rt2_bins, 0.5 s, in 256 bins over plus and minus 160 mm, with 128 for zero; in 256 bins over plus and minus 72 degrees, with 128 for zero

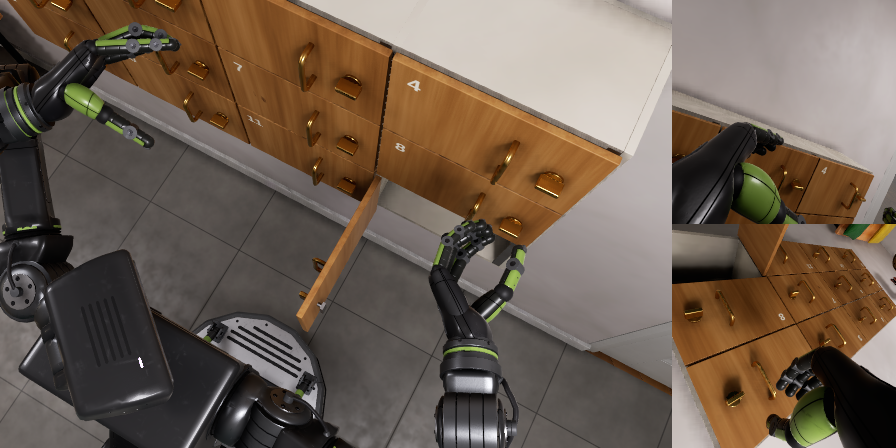R 373 -374 1455, 98 -18 5, 18 85 -49, 30, tips 15 24 124, 21 69 125, 4 69 125, -12 70 122, -27 72 109. L 321 70 1533, 30 -92 -25, -89 -17 -42, 96, tips 15 12 123, 21 -106 124, 4 -106 125, -13 -107 122, -28 -104 102. Camera 112 -298 2163, 26 15 -95, 48 -88 -1

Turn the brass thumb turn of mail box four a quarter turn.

0 155 116 113 67 138 133 176 128 128 128 128 128 128 128 128 128 128 128 128 128 128 128 128 128 128 128 128 128 0 128 128 128 128 128 128 128 128 128 128 128 128 128 128 128
